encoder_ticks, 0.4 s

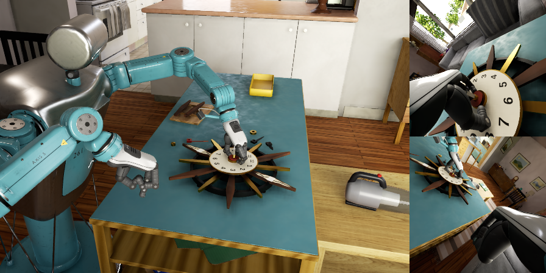R joints 102 76 -49 134 88 -82 32, 499 -264 162, 0 0 -100, 91 42 0, 0, tips 21 44 80, 17 48 125, 6 43 74. L joints 125 38 -107 93 91 -43 11, 669 120 40, 0 0 -100, -70 71 0, 21, tips 16 -21 106, 17 -70 107, 7 -44 73. Torso joints 51. Base. Camera 771 -873 655, -18 87 -47, 98 21 1
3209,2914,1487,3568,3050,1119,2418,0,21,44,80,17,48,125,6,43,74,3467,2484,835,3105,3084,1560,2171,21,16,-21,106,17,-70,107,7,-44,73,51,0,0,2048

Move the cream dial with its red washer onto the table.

3210,2914,1487,3568,3051,1119,2417,0,22,45,81,17,48,125,6,44,74,3467,2483,835,3107,3084,1555,2171,5,18,-34,103,19,-58,103,7,-44,68,50,0,0,2048
